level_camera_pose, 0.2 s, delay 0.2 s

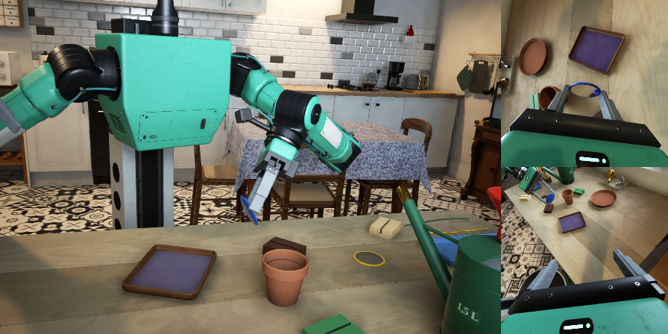R -450 151 698, 71 65 -27, -34 -3 -94, 110. L 18 270 702, -37 80 -47, -15 45 88, 59. Base. Camera 379, 1 27 96, 100 -5 0
R388538425571565473466497406110 L505568425463580453485545588059 B500500500

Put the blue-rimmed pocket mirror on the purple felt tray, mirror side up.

L498567422470586458515547587049
